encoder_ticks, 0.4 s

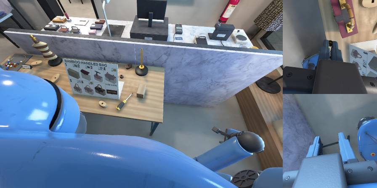R joints 40 -11 139 0 -110 55, 313 -412 993, 23 -20 -95, -97 6 -25, 39. L joints 79 66 50 0 -109 0, 207 879 1172, 2 12 -99, 98 -19 0, 7. Torso joints 739. Base. Head 18 60. Camera 94 22 1648, 47 15 -87, 31 -95 0
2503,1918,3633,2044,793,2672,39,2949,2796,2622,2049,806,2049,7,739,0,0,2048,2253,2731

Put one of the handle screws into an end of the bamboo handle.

2504,1919,3632,2045,793,2671,39,2948,2795,2627,2049,804,2050,0,739,-3,42,2045,2252,2731
